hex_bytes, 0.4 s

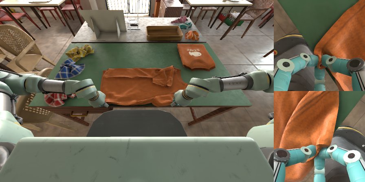R 249 553 249, -5 99 14, 4 14 -99, 0, tips 0 -12 144, 5 3 142, -5 3 142. L -223 562 245, 0 99 13, 0 -13 99, 3, tips 0 10 144, 7 -5 143, -9 -4 143. Base. Head 0 58. Camera 1389, 0 85 53, 100 0 0

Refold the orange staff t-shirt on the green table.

80276D60576582F7FDD3D80080080080080080080080080083787D70D8988027FDD1C800800800800800800800800800800800800800800
